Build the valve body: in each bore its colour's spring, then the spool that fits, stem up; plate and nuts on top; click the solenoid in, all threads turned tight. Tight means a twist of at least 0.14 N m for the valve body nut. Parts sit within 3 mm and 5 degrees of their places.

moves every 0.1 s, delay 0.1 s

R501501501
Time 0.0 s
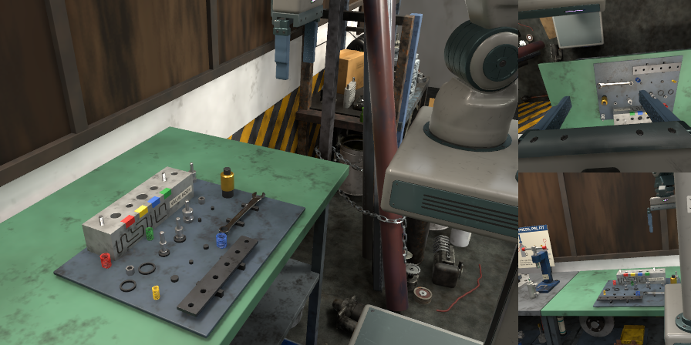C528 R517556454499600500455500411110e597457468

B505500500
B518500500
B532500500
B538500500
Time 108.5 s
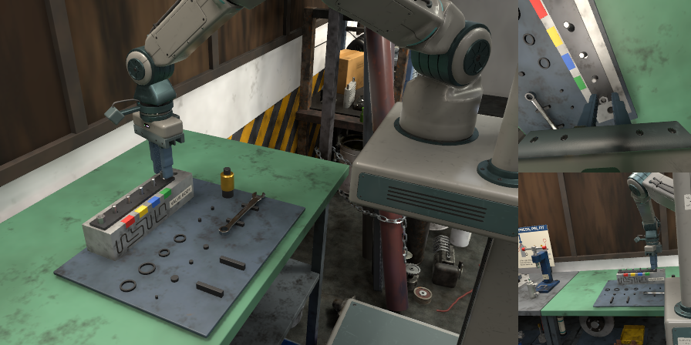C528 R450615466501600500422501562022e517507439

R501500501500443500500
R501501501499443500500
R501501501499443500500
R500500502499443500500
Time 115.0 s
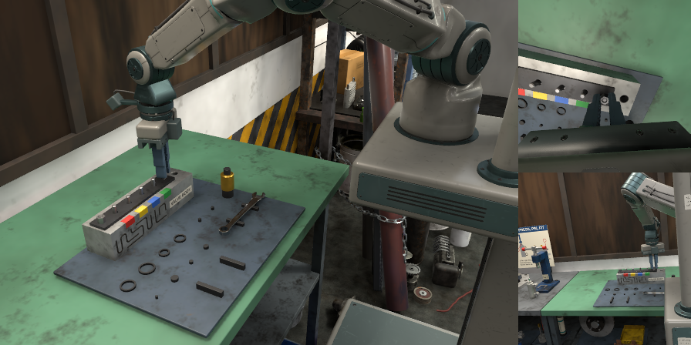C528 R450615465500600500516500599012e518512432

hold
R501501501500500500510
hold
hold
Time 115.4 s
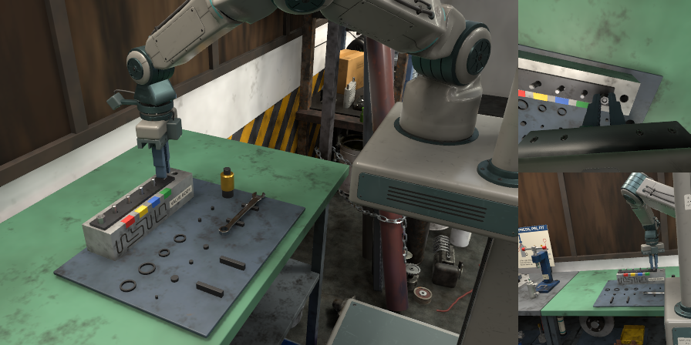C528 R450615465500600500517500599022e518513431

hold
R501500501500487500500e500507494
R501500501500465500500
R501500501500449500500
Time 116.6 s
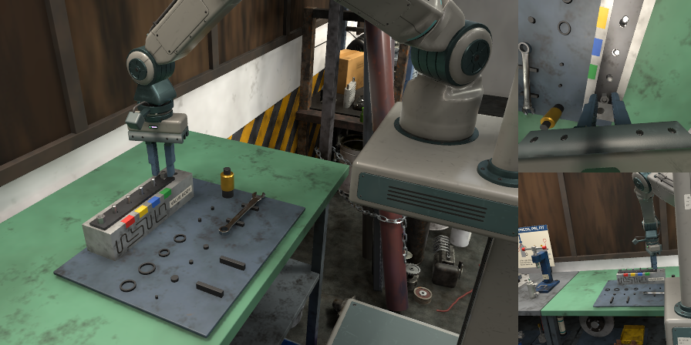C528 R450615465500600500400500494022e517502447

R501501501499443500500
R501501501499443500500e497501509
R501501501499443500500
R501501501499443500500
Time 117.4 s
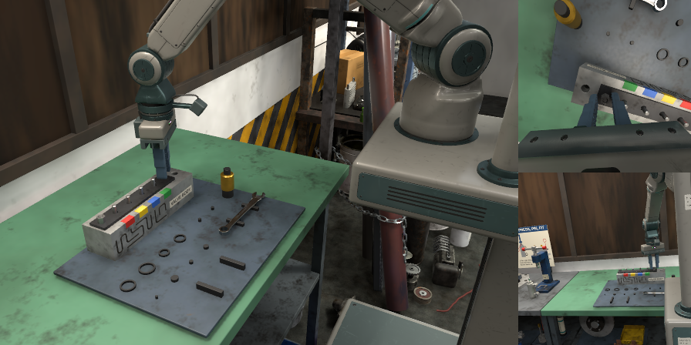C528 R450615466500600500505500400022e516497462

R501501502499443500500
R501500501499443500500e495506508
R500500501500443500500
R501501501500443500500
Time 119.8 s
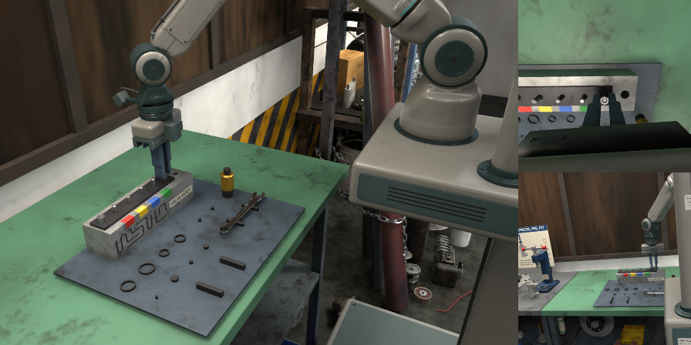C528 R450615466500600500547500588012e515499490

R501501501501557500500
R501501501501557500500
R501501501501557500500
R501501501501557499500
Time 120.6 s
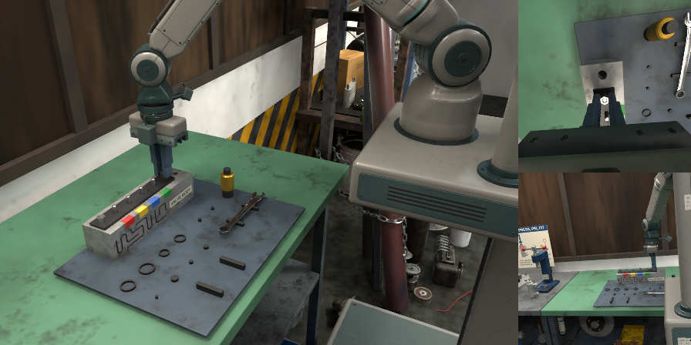C528 R450615466500600500577500436012e515496471

R501501501500557500500
R501501501500557500500
R501501501501557500500e498511467
R501501501501557500500
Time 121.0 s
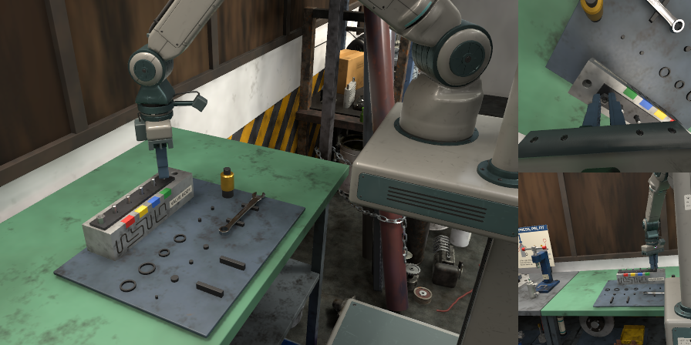C528 R450615465500600500514500401012e516497465

R501501501501557500500
R501500501500557500500
R501500501500557500500
R501500501501557500500e499515468
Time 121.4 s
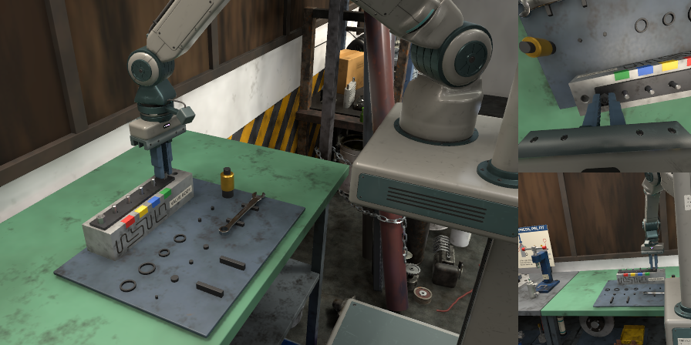C528 R450615465500600499436500423012e516499456

R501500501501558500500
R501500501501558500500
R501500501500557500500
R501500501500557500500
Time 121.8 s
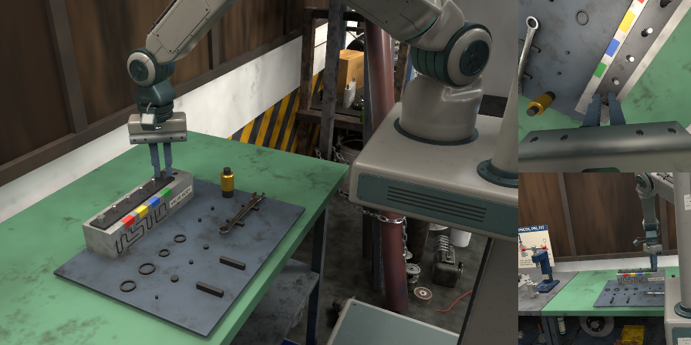C528 R450616465500600500400500497012e517502447

R501500501501557500500e500520471
R501500501501557500500
R501500501501557500500
R501500501501557500500
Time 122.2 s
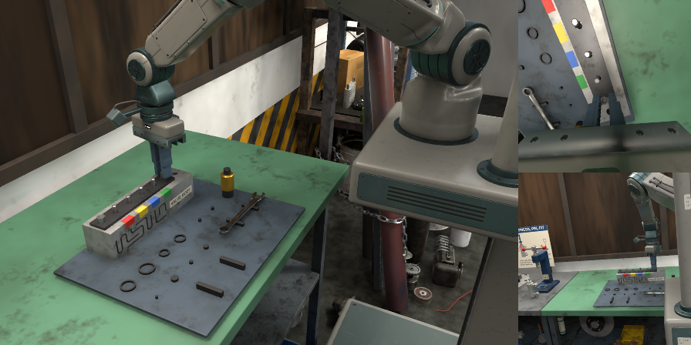C528 R450616465500600500430500572012e517506439

R501500501501557500500
R501500501501557500500e502522477
R501500501500545500500
R501500501500523500500
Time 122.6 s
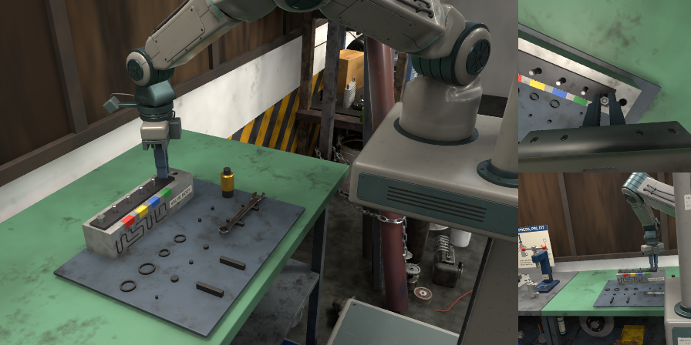C528 R450616465501600499505500600012e518512432

hold
hold
R501500501500500500510
hold
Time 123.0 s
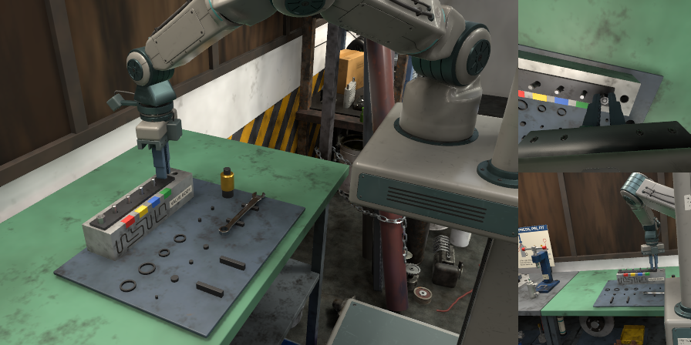C528 R450616465500600499516501599015e518513431

hold
hold
R501501501500496500500
R501501501500476500500
R501501501500456500500
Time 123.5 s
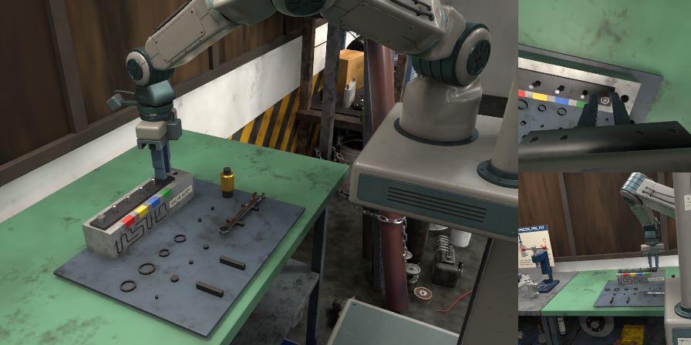C528 R450616465501600500514500599022e518513431

R501500502500445500500e499495506
R501500502499443500500
R501501501499442500500
R501501501499442500500e498496508
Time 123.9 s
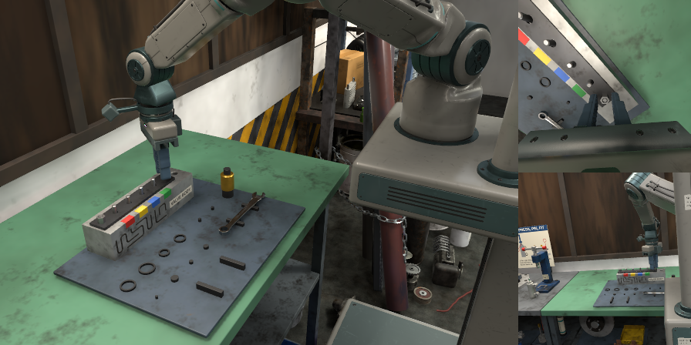C528 R450615465501600500445500584022e518508436

R501500501499443500500
R501500501499443500500
R501500501499443500500
R501501501499443500500
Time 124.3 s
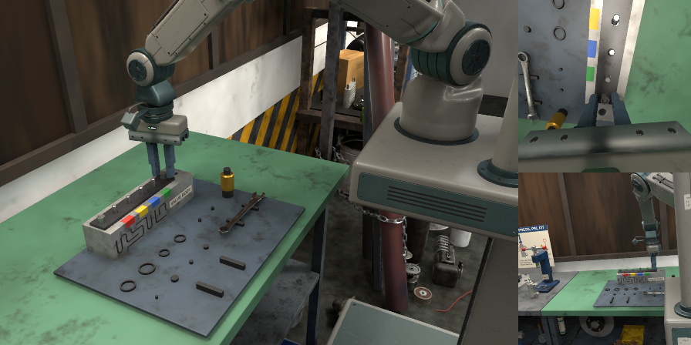C528 R450615465500600500401500515022e517503444

R501501501500443500500
R501501501500443500500e497501508
R501500501499443500500
R501500501499443500500
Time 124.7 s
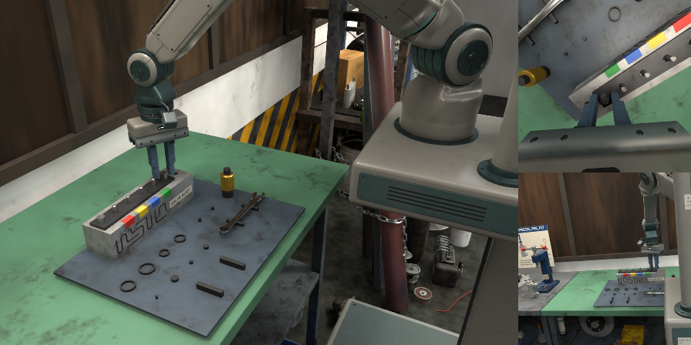C528 R450616465500600500422500437022e517500452

R501501502499443500500
R501501501499443500500
R501501501499443500500
R501501501500442500500e496504508
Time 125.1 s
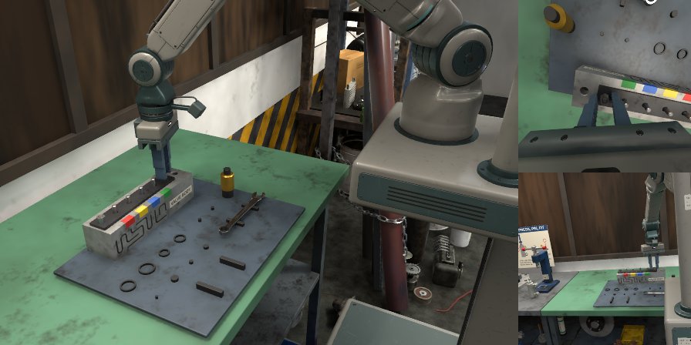C528 R450615465500600500495500400022e516497461

R501501501500443500500
R501500501499443500500
R501500502499443500500
R501500502499443500500
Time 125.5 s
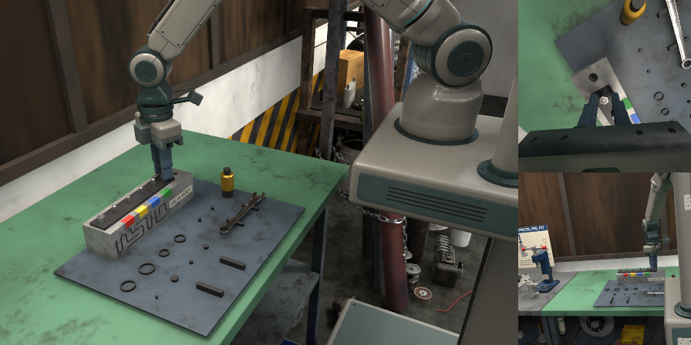C528 R450615465500600500578500437022e515496472

R501501500499443500500
R501501500499443500500e494508508
R501501501499443500500
R501501501499443501500
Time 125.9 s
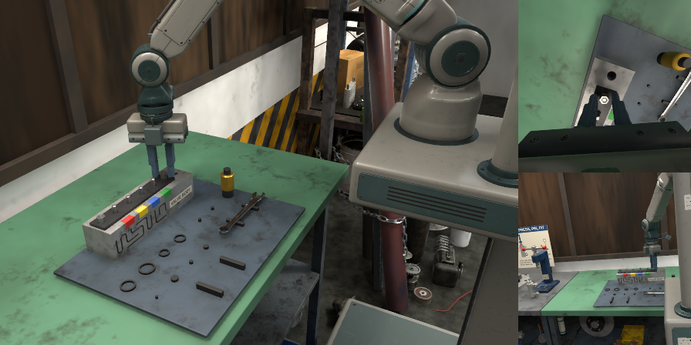C528 R450615465501600500599499516022e515497480

R501501502499443501500
R501500502499443500500
R501500501500443500500
R500501500500447501500
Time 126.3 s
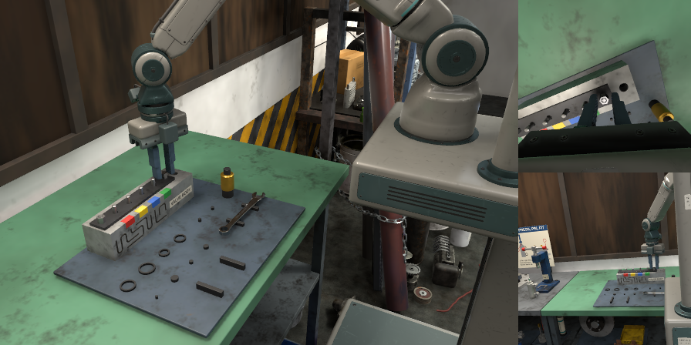C528 R450615466501600500563500578022e515498487

R501501500499466500500
R501501501499487500500
hold
hold
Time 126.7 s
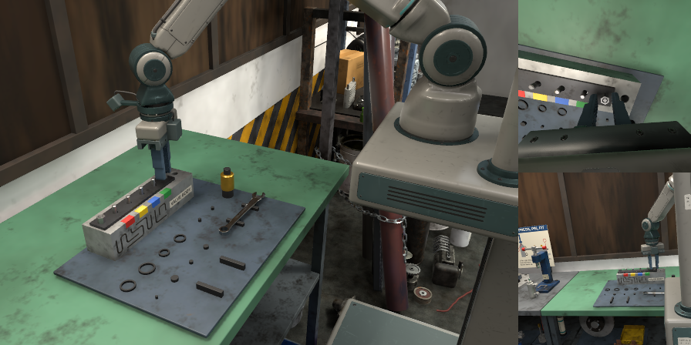C528 R450616466500600500516500599022e514500493

R501500501500500500478
hold
hold
hold
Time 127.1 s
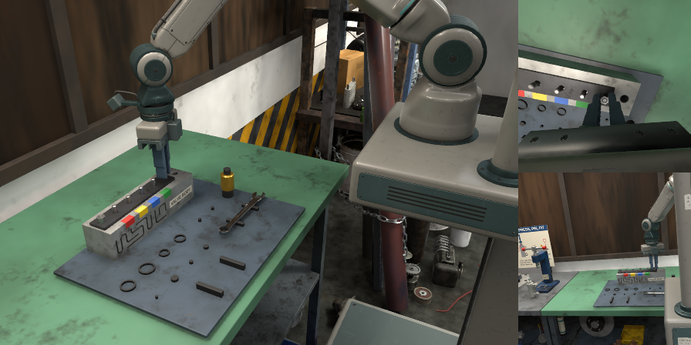C528 R450616466500600500516500599012e514500493

R501500501500504500500
R501500501500523500500
R501500501500542500500
R501500501501552500500e496500469
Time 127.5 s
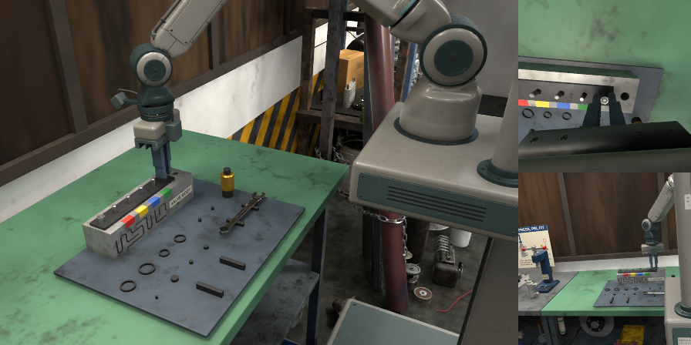C528 R450616466500600500537500593012e514500492

R501500501501554500500
R501500501501554500500
R501500501501554499500
R501500501501554499500
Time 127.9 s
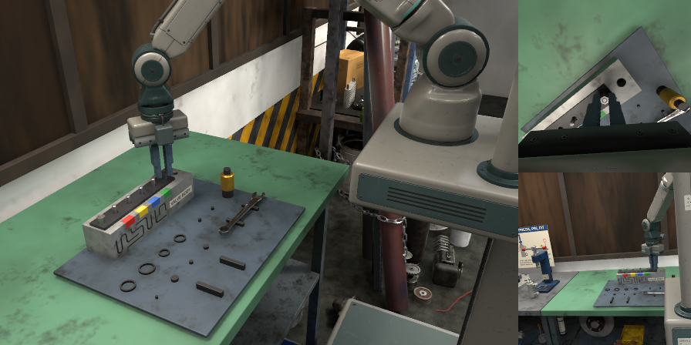C528 R450616465500600500592500540012e515498483

R501500501501554500500e496503468
R501500501501554500500
R501500501501554500500
R501500501500554500500
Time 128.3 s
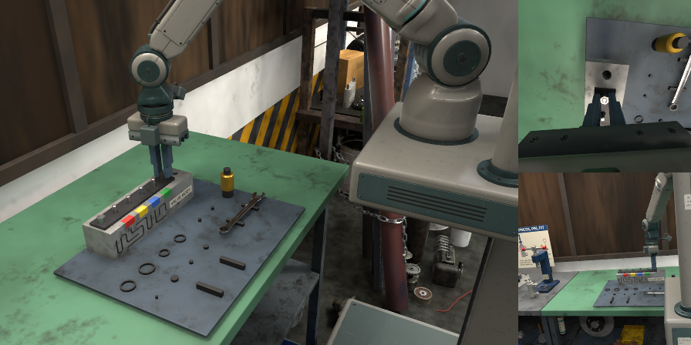C528 R450616465500600500593500462012e515496475

R501500501500554500500
R501500501500554500500
R502500501501555500500e498509467
R502500501501555499500
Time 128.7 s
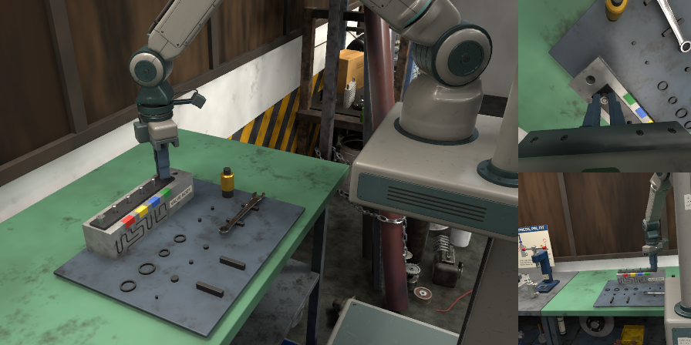C528 R450616465500600499538500407012e515497467

R502500501501554499500
R502500501500554500500
R502500501500554500500
R502500501501554500500
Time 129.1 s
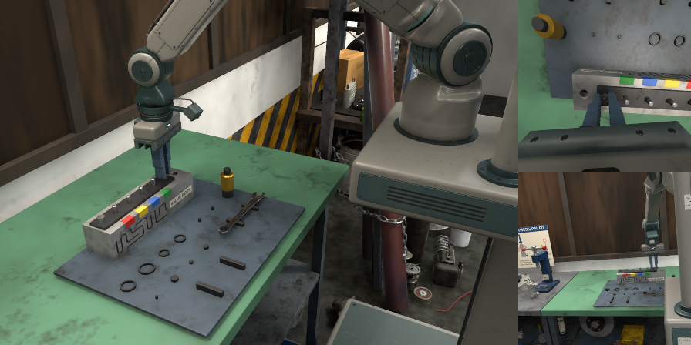C528 R450616465500600499460500408012e516498458

R502500501501554500500e499515468
R501500501501554500500
R501500501501554500500
R501500501500554500500
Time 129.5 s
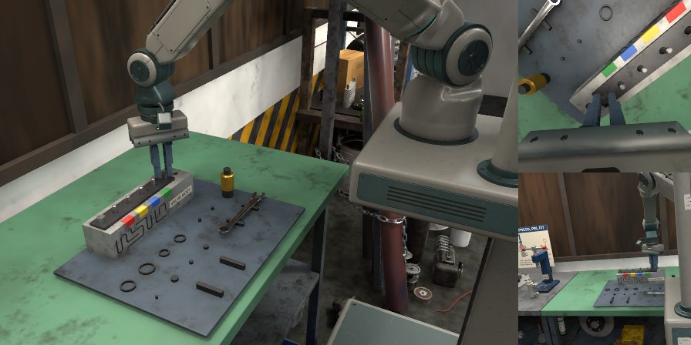C528 R450616466500600500407500464012e517501450

R501500501500554500500
R501500501501554500500
R501500501501554500500e501520472
R501500501501554500500
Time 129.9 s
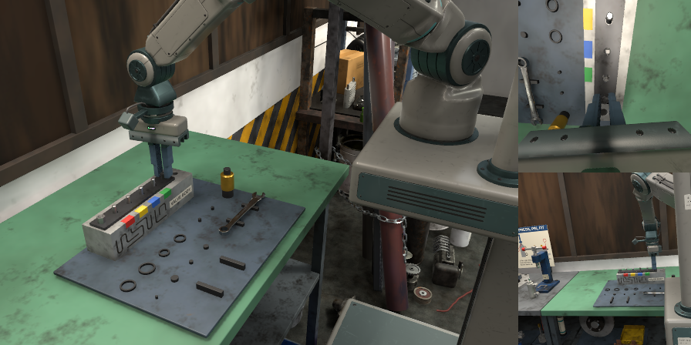C528 R450616465500600500409500541012e517504443

R501500501500554500500
R501500501500554500500
R501500501501554500500
R501500501501555500500e502521477
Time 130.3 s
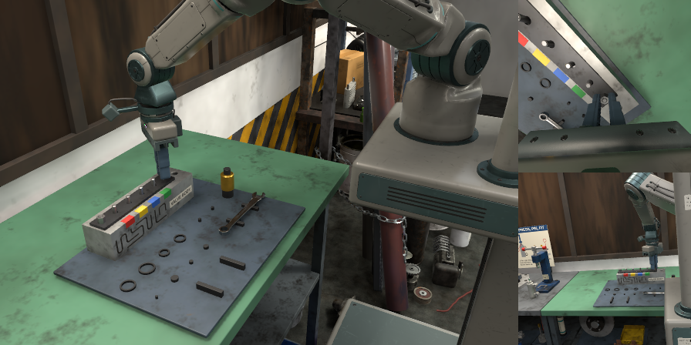C528 R450616465501600500474501597012e518511434

R501500501501551500500
R501500501500533500500
R501500501500514500500
hold
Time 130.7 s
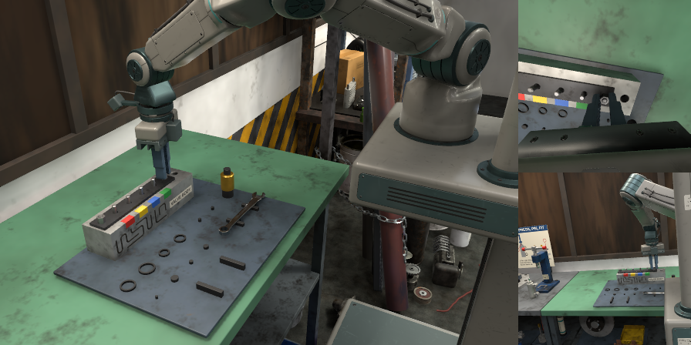C528 R450616465501600499522500598013e518514430

hold
R501500501500501500515
hold
hold
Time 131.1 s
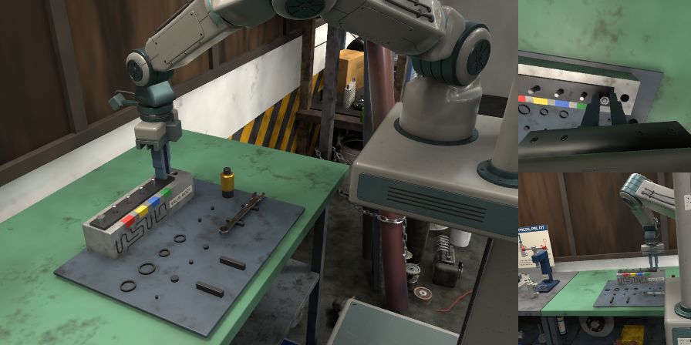C528 R450616465501600500523500597028e518514430

hold
R502500501
R504493502500496500500
R508487503500490501500
R518485507500477501500
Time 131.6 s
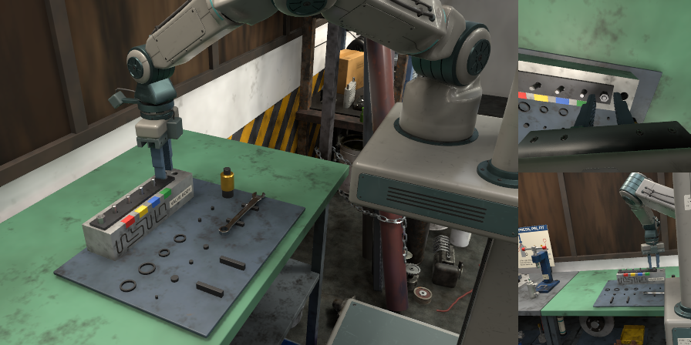C528 R451614466501600500519500598028e519513430

R529488510500463500500
R535491512500455499500e515474503
R537494512499453499500e515475505
R537497511499452500500
